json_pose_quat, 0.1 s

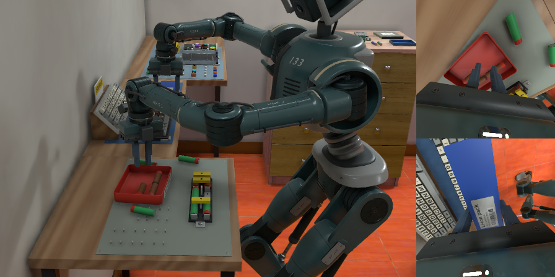R 427 -352 131, 0 0 -100, -98 18 0, 58. L 535 27 67, 1 2 -100, -95 -33 -1, 22. Base. Camera 581 1320 711, -16 -90 -41, -99 17 1
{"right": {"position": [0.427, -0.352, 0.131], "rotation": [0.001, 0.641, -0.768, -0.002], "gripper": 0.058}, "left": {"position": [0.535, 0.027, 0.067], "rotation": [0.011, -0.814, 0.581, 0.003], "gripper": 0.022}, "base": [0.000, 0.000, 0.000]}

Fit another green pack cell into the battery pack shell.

{"right": {"gripper": 0.049}, "left": {"position": [0.527, -0.021, 0.063], "rotation": [0.010, -0.912, 0.410, 0.001]}}
